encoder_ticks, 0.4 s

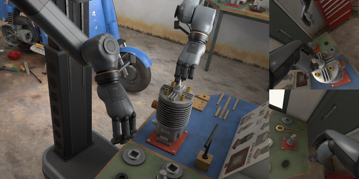R joints 82 83 -122 115 26 -42 110, 557 -339 262, -1 0 -100, 94 -34 -1, 28, tips 17 24 124, 26 69 125, 6 69 125, -15 69 121. L joints 48 43 -61 106 66 -53 -6, 529 -10 277, -1 1 -100, -32 95 1, 3, tips 17 -32 123, 25 -59 125, 6 -44 65, -13 -41 58. Torso joints 856. Base. Camera 910 -750 755, -52 66 -55, 75 66 9
2977,2994,663,3353,2349,1570,3294,28,17,24,124,26,69,125,6,69,125,-15,69,121,2592,2542,1353,3260,2799,1442,1979,3,17,-32,123,25,-59,125,6,-44,65,-13,-41,58,856,0,0,2048

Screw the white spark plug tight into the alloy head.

2976,2994,663,3352,2348,1571,3295,28,17,24,124,25,69,124,6,69,125,-15,69,121,2460,2444,1367,3323,2277,1231,2649,16,17,-23,123,26,-71,124,6,-44,74,-13,-40,66,856,0,0,2048
